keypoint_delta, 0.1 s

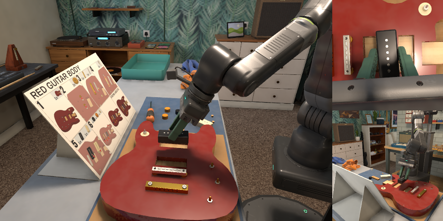R 21 340 519, -47 88 4, 7 -1 100, 34. Camera 471, 0 47 88, 100 0 0

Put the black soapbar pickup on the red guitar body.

R495518465499499514502500494
